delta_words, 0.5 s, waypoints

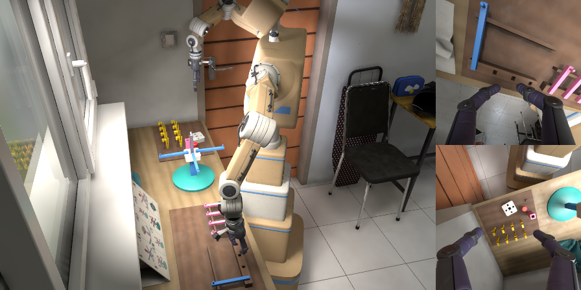R -115 826 1766, 0 100 0, -10 0 -100, 90, tips 0 -53 146, 0 53 147. L 65 1066 899, 11 99 8, -57 -1 82, 27, tips 0 22 146, 0 -22 146. Base. Camera 1177, 0 57 82, 100 1 0

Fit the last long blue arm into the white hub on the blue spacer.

R right 0 open 1t500500500i500500500 L right 30 down 27 near 81 cw 23 tipright 1 close 1t500501500i500500500 B500500500
